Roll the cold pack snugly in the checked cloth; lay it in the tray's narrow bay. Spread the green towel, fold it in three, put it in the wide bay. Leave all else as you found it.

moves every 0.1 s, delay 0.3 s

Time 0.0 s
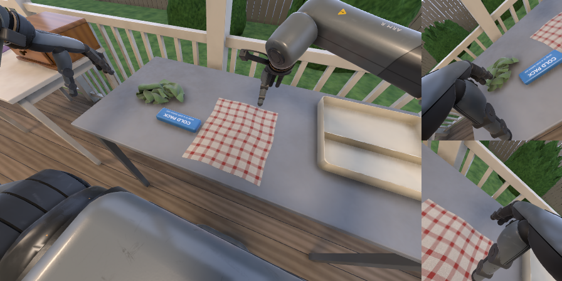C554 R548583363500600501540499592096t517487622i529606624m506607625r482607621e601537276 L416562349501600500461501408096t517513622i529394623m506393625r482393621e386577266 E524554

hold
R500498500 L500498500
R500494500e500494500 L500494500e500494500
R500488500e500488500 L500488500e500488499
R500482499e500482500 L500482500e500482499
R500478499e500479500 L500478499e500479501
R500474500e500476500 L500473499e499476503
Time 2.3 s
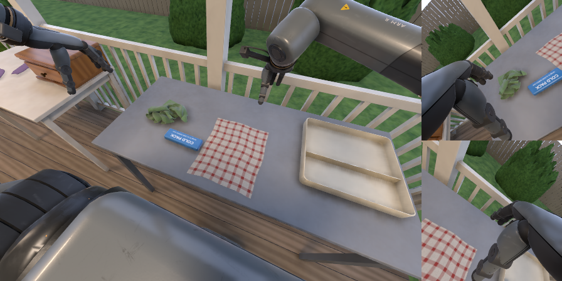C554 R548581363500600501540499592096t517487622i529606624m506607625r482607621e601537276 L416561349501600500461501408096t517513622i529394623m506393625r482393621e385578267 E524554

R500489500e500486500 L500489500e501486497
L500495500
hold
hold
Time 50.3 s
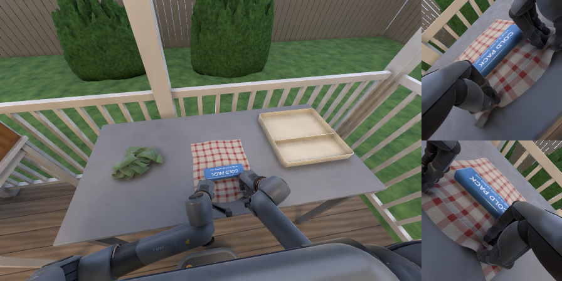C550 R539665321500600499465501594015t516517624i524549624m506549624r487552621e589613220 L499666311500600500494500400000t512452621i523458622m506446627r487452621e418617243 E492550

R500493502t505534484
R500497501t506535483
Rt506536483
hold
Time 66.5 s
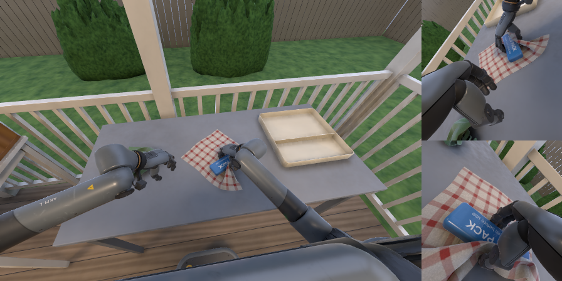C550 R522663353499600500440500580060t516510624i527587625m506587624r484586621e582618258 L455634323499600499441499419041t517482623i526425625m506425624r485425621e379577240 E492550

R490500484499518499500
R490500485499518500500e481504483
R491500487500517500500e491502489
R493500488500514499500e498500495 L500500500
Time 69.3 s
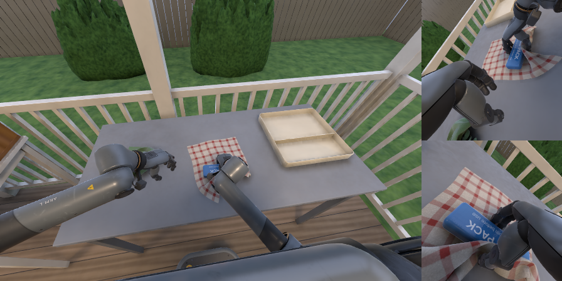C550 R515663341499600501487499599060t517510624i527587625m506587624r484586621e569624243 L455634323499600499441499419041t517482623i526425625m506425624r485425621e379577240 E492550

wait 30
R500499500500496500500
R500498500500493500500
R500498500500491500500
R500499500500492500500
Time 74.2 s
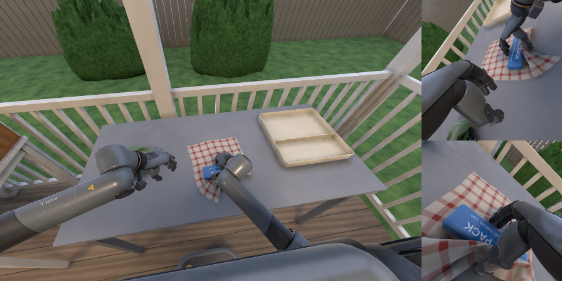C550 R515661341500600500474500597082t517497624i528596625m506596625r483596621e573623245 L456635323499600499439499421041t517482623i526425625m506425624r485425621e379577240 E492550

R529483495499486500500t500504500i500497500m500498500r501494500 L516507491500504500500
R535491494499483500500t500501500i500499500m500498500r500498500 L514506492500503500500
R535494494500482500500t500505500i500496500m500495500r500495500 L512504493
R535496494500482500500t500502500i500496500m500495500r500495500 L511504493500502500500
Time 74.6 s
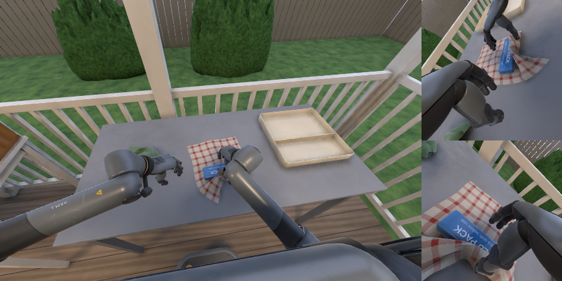C550 R520649340500600500465499594080t517498624i528594625m506595625r483593621e577622246 L462638320499600499433499425041t517482623i526425625m506425624r485425621e381580241 E492550

R534496494500483500500t500505500i499494500m500495500 L510504493
R534497494500483500500t500508500m500495500r500495500 L510504493500502500500
R535497494500483500500t500509500i499494500m500495500r500495500 L511504493500502500500
R535497494500482500500t500508500m500495500r500495500 L512504493500502499500
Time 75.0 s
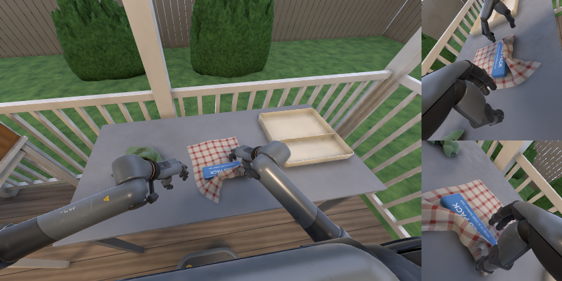C550 R535647338500600500442500581070t517503624i527590625m506590625r484587621e593615244 L467641316499600499431499428041t517482623i526425625m506425624r485425621e382584242 E492550

R535496493499482500500t500503500i499494500m500495500r500495500 L511504494
R533496494499483500500t500502500m500495500r500495500 L510504494500502500500
R531497494500485501500t500502500i500495500m500495500r500495500 L509504494
R523498496500488501500t500503500i500495500m500495500 L507503496
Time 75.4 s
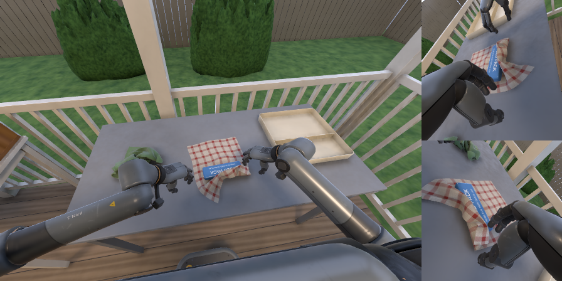C550 R550645335500600501422500563054t517513624i527583625m506583625r484581621e607605242 L472642314500600499429499429041t517482623i526425625m506425624r485425621e384587242 E492550

R515499497499492500500i500496500m500496500 L505502497500501500500
R507499499t500500499i500499500m500499500 L502501498
Rt500505499i500497499m500498500
R500500500500500500500t500502500i500499500m500499500
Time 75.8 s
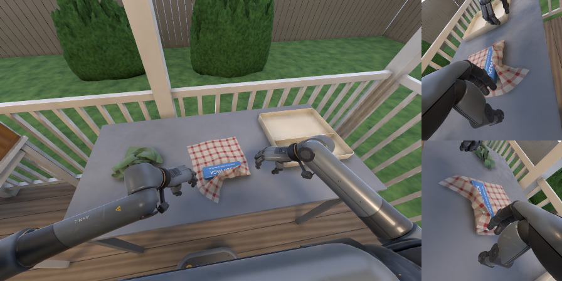C550 R562644333499600500411499546045t517515624i526577625m506577625r485576621e614597241 L476644312499600499428499431041t517482623i526425625m506425624r485425621e386590242 E492550

Rt500504500i500497500m500498500
Rt500501500i500501500m500499500
Ri500501500m500501500 L501500500t500499500i500501500r500501500
Rt500499500i500501500m500501500 L506503500500497500500
L512506501500494500500t500497500i500503500m500502500r500502500
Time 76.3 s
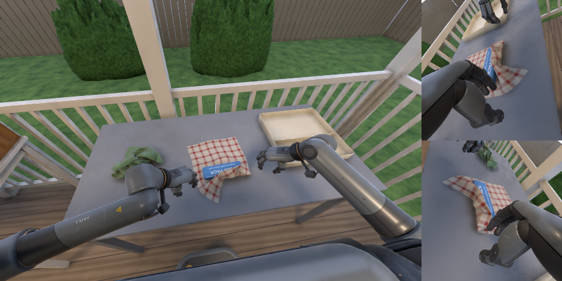C550 R563644333500600500410500545039t517519624i526574625m506575625r485576621e615596241 L476644311499600499427499431041t517482623i526425625m506425624r485425621e386591242 E492550

L522511501500490500500t500493499i500504499r500502500
L531516502500486500500t500499500i500503500r500502500
L538518502500483500500t500496500i500503500m500501500r500503500
L539519501500482500500t501486498i499509499m500505499r500504500
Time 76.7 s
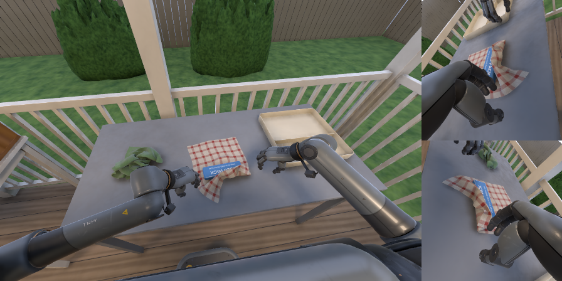C550 R563644333500600500411500545040t517519624i526575625m506575625r485576621e615596241 L480646312499600499432499427037t517480623i526427625m506426624r485426621e389594242 E492550

L538519501500483501500t500498501i500502500m500504500
L535518501499484501500t501493499i500506499m500504500r500502500
L527513501500488500500t500505501i500498500m500501500r500501500
L517508500500492500500m500501500
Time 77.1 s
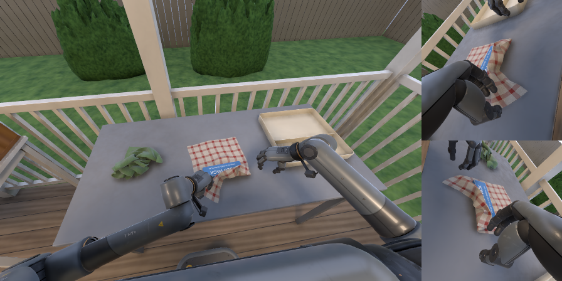C550 R563644333500600500411500545040t517519624i526575625m506575625r485576621e615596241 L495655312499600498452498413022t517470622i525434624m506430624r485430621e406610243 E492550

L508504500i500497501
hold
hold
hold
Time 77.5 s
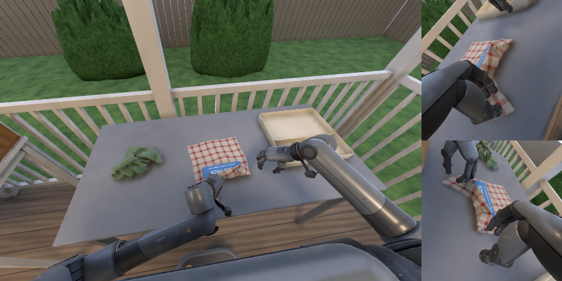C550 R563644333500600500411500545040t517519624i526575625m506575625r485576621e615596241 L505660312499600497466497406025t517473623i525433624m506432624r485431621e420618243 E492550

L497503500501498499500
L494507500501496499500e495499496
L491513500500495500500
L491516501500495500500
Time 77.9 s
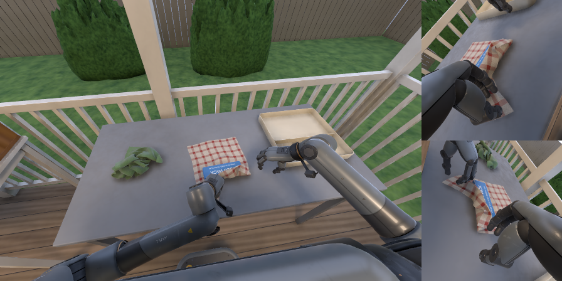C550 R563644333500600500411500545040t517519624i526575625m506575625r485576621e615596241 L506660312499600498466497406026t517474623i525432625m506432624r485431621e422618243 E492550

L494515501
L498511500
L500506499
hold
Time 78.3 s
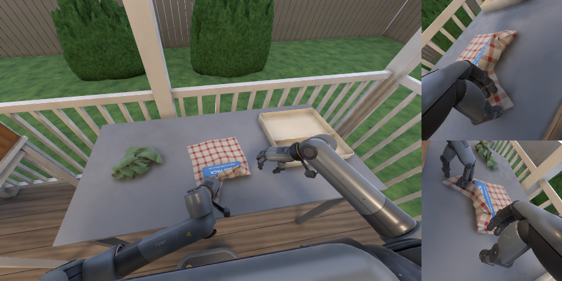C550 R563644333500600500411500545040t517519624i526575625m506575625r485576621e615596241 L502666312500600498473498404026t517474623i525432625m506432624r485431621e420619240 E492550

hold
L500504501t500497500i500502500m500502500r500503500
L501503503t500495500i500505500m500504500r500505500
L501503503r500505500
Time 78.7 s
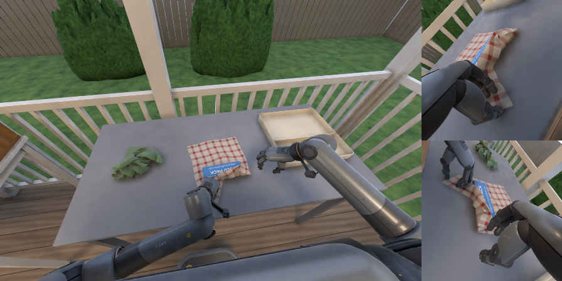C550 R563644333500600500411500545040t517519624i526575625m506575625r485576621e615596241 L502667313500600499473499404025t517474623i525433625m506432624r485431621e420619240 E492550

L501503503t500496500i500504500m500504500r500505500
L501503503t500496500i500504500m500504500r500505500
L500503503t500496500i500504500m500504500r500505500
L500503503t500494500i500504501m500504501r500505500
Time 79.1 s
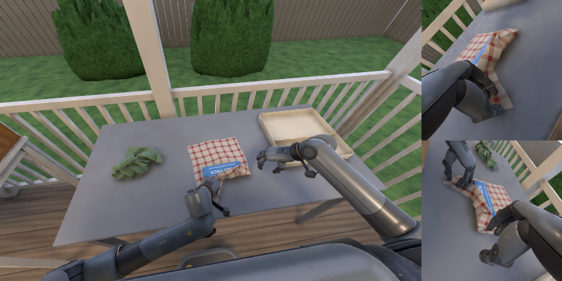C550 R563644333500600500411500545040t517519624i526575625m506575625r485576621e615596241 L503667314500600499473499404017t517471623i525438624m506436624r486436621e421619241 E492550

L500503503i500504500m500504500r500505500
Lt500493499i500505500m500505500r500505500
Lt500493499i500505500m500505500r500506500
Li500505500m500505500r501506500
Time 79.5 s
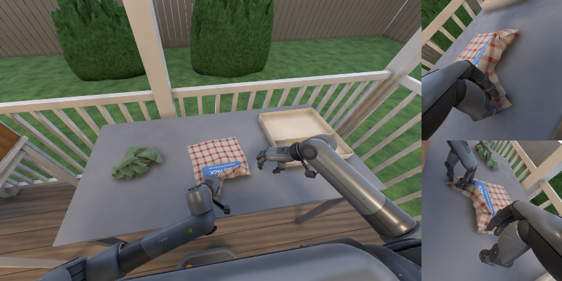C550 R563644333500600500411500545040t517519624i526575625m506575625r485576621e615596242 L503667315500600499473499404009t517468624i524443625m506442625r487443621e421619242 E492550

L499503500t500495500i499506499m500505500r501506500
L499497500t500496500m500505500
L499491499t500495500m500505500
L500486500t501494500
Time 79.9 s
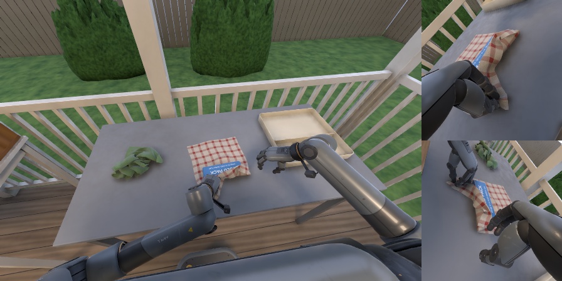C550 R563644333500600500411500545040t517519624i526575625m506575625r485576621e615596241 L503667316500600499473499404000t517462623i524448625m506447625r487450621e422619242 E492550

L500486500t501493499
L500490500t502483493i499510496m500506497
Lt505468484i498519491m500510494
Lt507459476i498526487m500514492
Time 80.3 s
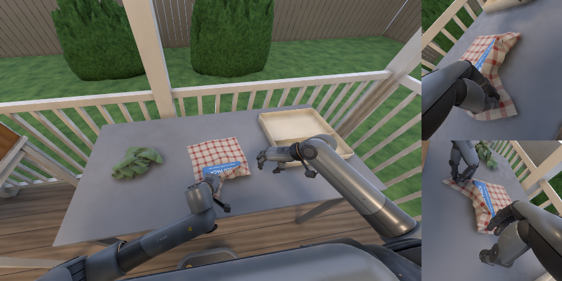C550 R563644333500600500411500545040t517519624i526575625m506575625r485576621e615596241 L503663315500600498473498404000t516460625i524449625m506451625r487453621e421619243 E492550

Lt501501500i500499500m500498499r500496500
hold
Lt502501500
Lt501497499i500499500
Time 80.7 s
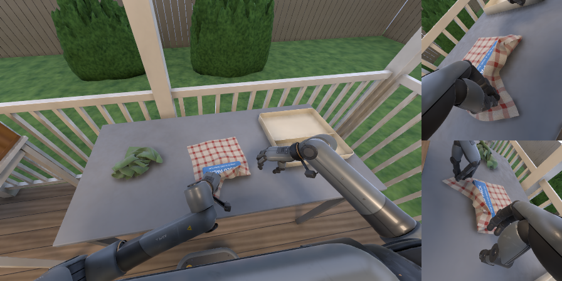C550 R563644333500600500411500545040t517519624i526575625m506575625r485576621e615596241 L503661315500600498473498404000t515456623i524451624m506451625r487453621e421619243 E492550

Lt502491497i500502499m500502499
Lt502492497i500501499
Lt501495499i500499500m500501500
Lt501498499i500497500
Li500497500
Lt501498499
Lt501497499
Lt501496499i500498500
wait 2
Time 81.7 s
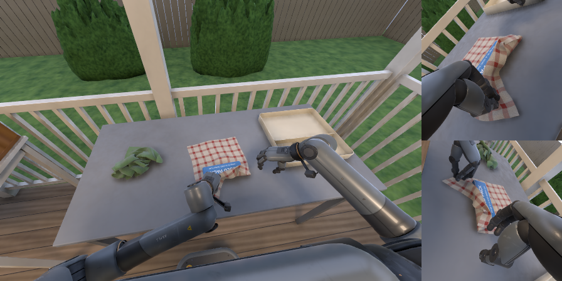C550 R563644333500600500411500545040t517519624i526575625m506575625r485576621e615596241 L503661315500600498473498404000t515460623i524450625m506449625r487449621e421619243 E492550

Li500497500
Li500497500
Lt501497499i500497500
Li500497500
Li500497500
Li500497500
Li500497500
Li500497500
Li500497500
Li500497500
Li500497500
Li500497500
Li500497500
Li500497500
Li500497500
Li500497500
Li500497500
Li500497500
Li500497500
Li500497500
Li500497500
Li500497500
Li500497500
Li500497500
Li500496500
Li500496500
Li500497500
Lt500497499i500497500
Li500497500
Li500497500
Li500497500
Li500497500
Li500497500
Li500497500
Li500497500
Li500497500
Li500497500
Li500497500
Li500497500
Lt501497499i500497500
Li500497500
Li500497500
Li500497500
Li500497500
Li500497500
Li500497500
Li500497500
Li500497500
Li500497500
Li500497500
Li500497500
Li500497500
Li500497500
Li500497500
L500500500500499500500i500495501
L500500499500496500500t501500499i501494501m500498500r500497500
L500499498500493500500t500501500i501494501
L500499497501491500500t500509500i501491500m500491500r499492500
L500500497500491500500t500504500i501492500m500496500r500497500
L500500497500491500500t501507500i501488501m500493500r499494500
L500499497500490500500t501502500i500495500m500497500r500497500
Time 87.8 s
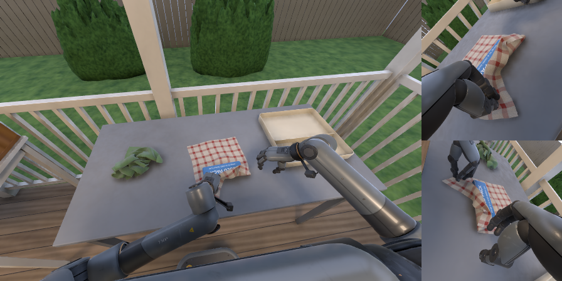C550 R563644333500600500411500545040t517519624i526575625m506575625r485576621e615596241 L503661315500600499482499402000t515463623i524446626m506446625r487445621e424620241 E492550

L500500497500490500500t501507500i501493499m500492500r499492500
L501500498500492500500t501511500i501491499m500489500r499490500e507502498
L500500498500495500500t500515501i501486500m500485500r499487500
Lt500511500i501489500m500488500r499489500
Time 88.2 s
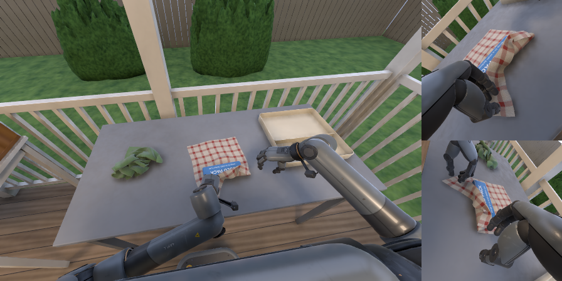C550 R563644333500600500411500545040t517519624i526575625m506575625r485576621e615596241 L503661313500600499494499400013t516468623i525438626m506440625r486440621e427621239 E492550

L500500500t500506500r499492500
Lt501502500i500499500r500496500
L500501500
L501507500
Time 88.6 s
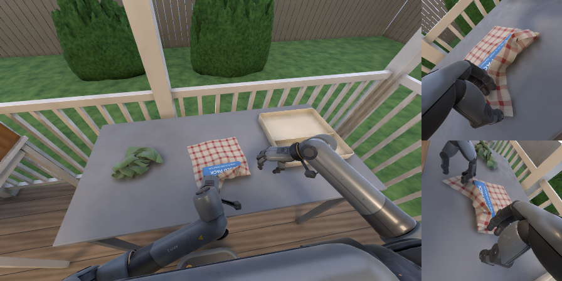C550 R563644333500600500411500545040t517519624i526575625m506575625r485576621e615596241 L503661313500600499500499400042t516483623i526424625m506424625r485425621e429622238 E492550

L501514501
L502517501
L502516500
L501510500
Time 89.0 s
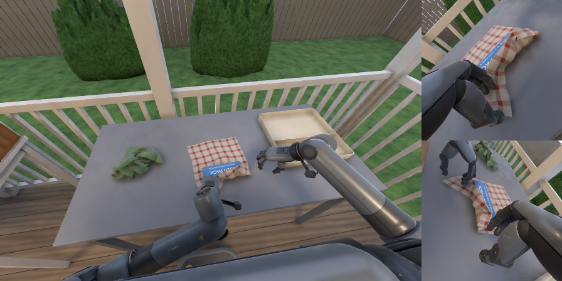C550 R563644333500600500411500545040t517519624i526575625m506575625r485576621e615596241 L503663313500600499500499400044t517484624i526424625m506423625r485423621e429622238 E492550

Li500499500
Li500498500
hold
Lt500497500i500503500m500502501r500503500
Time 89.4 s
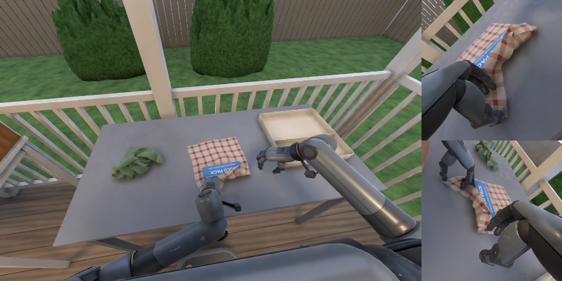C550 R563644333500600500411500545040t517519624i526575625m506575625r485576621e615596242 L504667314500600500500500400043t517484624i526425625m506423624r485423621e430622238 E492550

L500505501t500495500i500505500m500504500r500505500
L500505503r500505500
L500505503t500495500i500505500m500504500r500506500
L499505503t500495500i500505500m500504501r500506500
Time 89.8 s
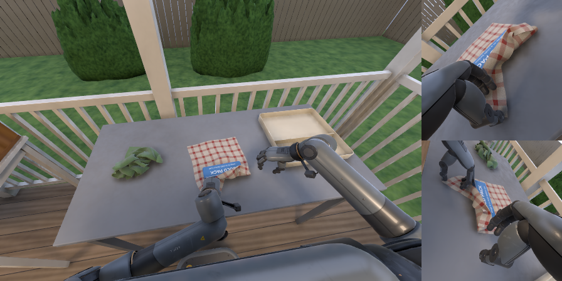C550 R563644333500600500411500545040t517519624i526575625m506575625r485576621e615596241 L504667314500600500500500400042t517483624i526425625m506424624r485424621e430622238 E492550

L499505503i500504500m500504501r501506500
L499505503t500495500i500505500m500504500r501506500
L499505503t500494500i500505500m500504500r501506500
L499505504i500505500m500504500r501506500
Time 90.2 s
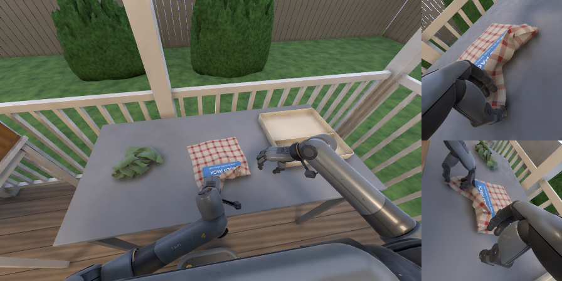C550 R563644333500600500411500545040t517519624i526575625m506575625r485576621e615596242 L504667315501600500500500400033t516480624i526431625m506430624r486432621e430622239 E492550

L499505504t501493499i500505500m500504500r501506500
L499506504t501492499i500505500m500504500r501506500
L499505503i500505500m500504500r501506500
L498505503t500495500i500504500m500504500r501506499
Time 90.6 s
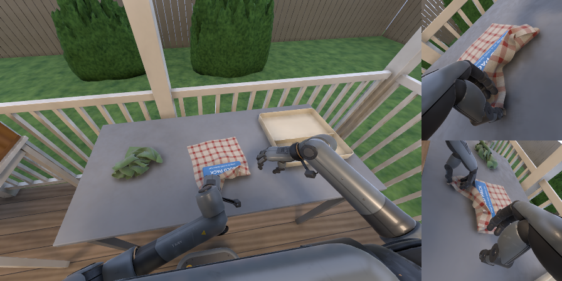C550 R563644333500600500411500545040t517519624i526575625m506575625r485576621e615596242 L504667317501600499500499400026t516478624i525437625m506435624r486439621e431622240 E492550

L498505503t500495500i500504500m500504500r501506499
L498505502t500495500i500504500m500504500r501506500
L498505502500500501500t500493500i500504501m500504501
Lt500492499i500504500m500504500
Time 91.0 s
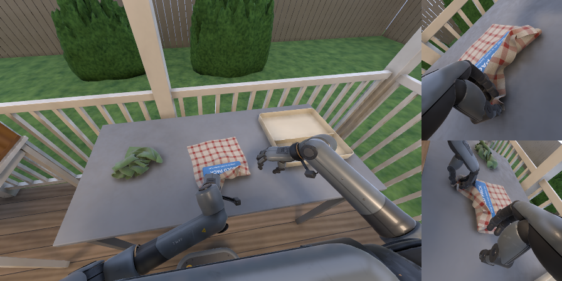C550 R563644333500600500411500545040t517519624i526575625m506575625r485576621e615596242 L504667318501600499500499400013t517472624i524443624m506441624r487448621e431622241 E492550

L499506502t500492499i499506499m500505500
L498505501t500492499m500505500
L498499500i500504499m500505500e497499503
L498493501t501492499m500505500
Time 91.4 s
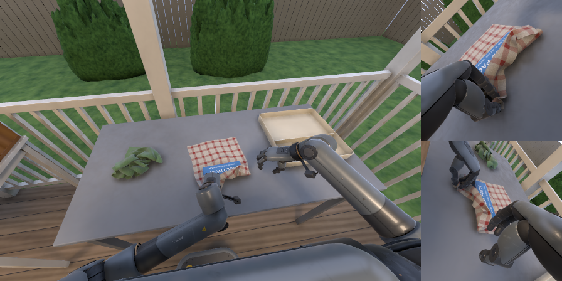C550 R563644333500600500411500545040t517519624i526575625m506575625r485576621e615596241 L504667319501600499500499400005t516469624i524448625m506446624r487452621e431622241 E492550

L499486501t501491498i500504499m500502499
L499484500t503475490i499513494m500506496
L500490499t506462481i498522489m500511493
Lt507458477i498525487m500512493
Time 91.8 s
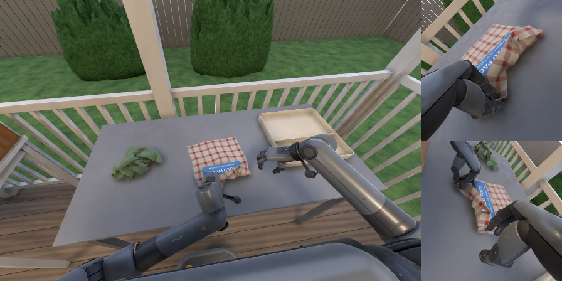C551 R563644333500600500411500545040t517519624i526575625m506575625r485576621e615596241 L504664319500600499500499400000t516465624i524449625m506450625r487452621e431621242 E492550

hold
Lt507460478
Lm500513493
hold
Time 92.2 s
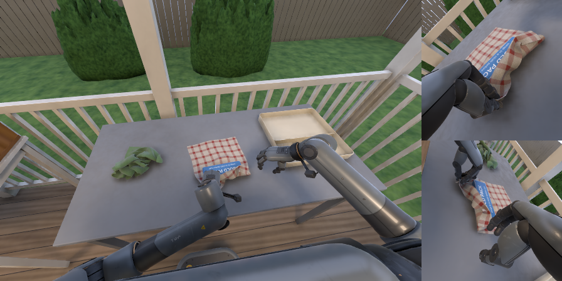C550 R563644333500600500411500545040t517519624i526575625m506575625r485576621e615596241 L504661319500600499500499400000t515463624i524450625m506450625r487452621e431622242 E492550

R499500500 L499498500500501500500
R497500506500502500500 L496493502500503500500
R494500514500505500500 L492486506500506500500
R488501527500510500500e489513520 L484476514500511500500
R482501538500514500500 L478471522500515500500
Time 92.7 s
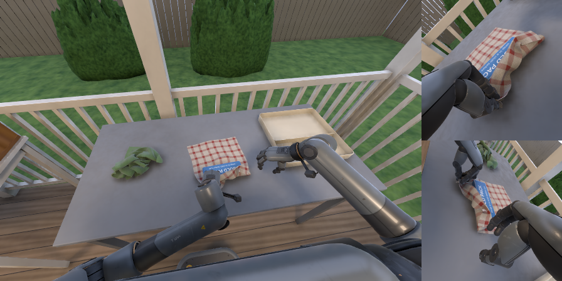C550 R562644334500600500411500545040t517519624i526575625m506575625r485576621e614596242 L504661319500600499499499400000t515463624i524450625m506450625r487452621e430621243 E492550

R479502546500516500500 L477478531502514500500
R479502548500517499500 L480492536504512499500
R481502545500515500500 L485506534506508499500
R483502538501513500500 L490515528508505498500t508460478e490494504
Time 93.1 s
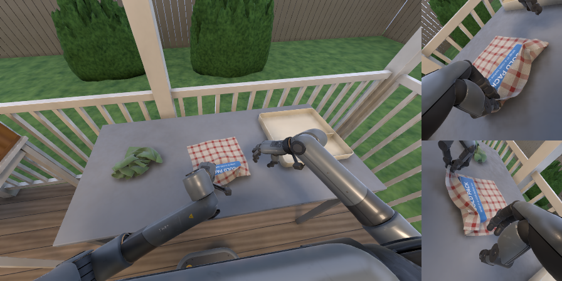C550 R558644344499600499417500556040t517519624i526575625m506575625r485576621e610600250 L498652325500600499485499401000t515463624i524450625m506450625r487452621e423618247 E492550

R487502528501510500500 L495518519508502498500
R491502518501506500500 L497516511506500498500
R495501509501503500500 L499510505t506469485i499517491m500508495r500498500
L499504504t503484495i500505497m500502498r500495500
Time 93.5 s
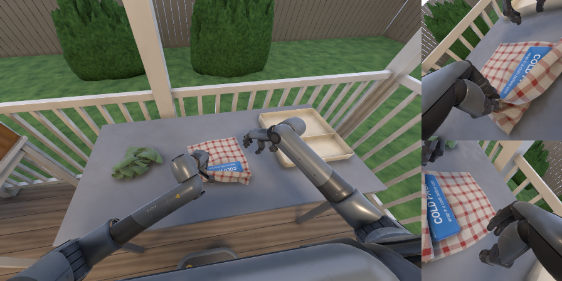C551 R550645362499600499432500573040t517519624i526575625m506575625r485576621e602605264 L491653339502600507472507404000t515463623i524450625m506449625r487452621e417615251 E492550

L499501503501500500500t502502500i501490501m500492500r499486501
L498500503t502500501i500496500m500497500r499494500
R499500501 L497500505t502507500i501491499m500492499r499493499
R497501503500501500500 L496500509t501503500i500497499m500498499r500500499
